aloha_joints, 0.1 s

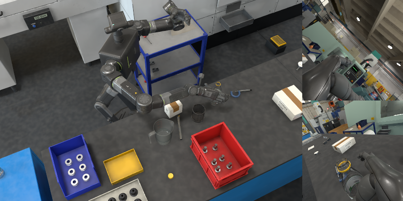R joints 89 29 -93 75 -123 28 -76, 682 -29 137, 25 78 -57, 95 -30 0, 96, tips 15 -36 106, 21 130 107, 4 131 108, -12 131 105, -30 124 85. L joints 73 42 -16 128 67 -56 113, 359 92 524, 7 -99 10, -96 -9 -25, 96, tips 15 12 123, 21 -106 124, 4 -106 125, -13 -107 122, -28 -104 102. Torso joints 384. Camera 752 -1236 1641, -24 53 -81, 93 36 -5
[1.275, 0.732, -0.274, 2.231, 1.175, -0.979, 1.964, 1.00, 0.015, 0.012, 0.123, 0.021, -0.106, 0.124, 0.004, -0.106, 0.125, -0.013, -0.107, 0.122, -0.028, -0.104, 0.102, 1.551, 0.503, -1.624, 1.312, -2.139, 0.490, -1.323, 1.00, 0.015, -0.036, 0.106, 0.021, 0.130, 0.107, 0.004, 0.131, 0.108, -0.012, 0.131, 0.105, -0.030, 0.124, 0.085, 0.384]

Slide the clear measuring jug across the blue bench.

[1.276, 0.732, -0.275, 2.232, 1.175, -0.979, 1.966, 1.00, 0.015, 0.012, 0.123, 0.021, -0.106, 0.124, 0.004, -0.106, 0.125, -0.013, -0.107, 0.122, -0.028, -0.104, 0.102, 1.576, 0.559, -1.625, 1.363, -2.099, 0.500, -1.350, 1.00, 0.015, -0.037, 0.106, 0.021, 0.130, 0.107, 0.004, 0.131, 0.108, -0.012, 0.130, 0.105, -0.030, 0.125, 0.084, 0.384]
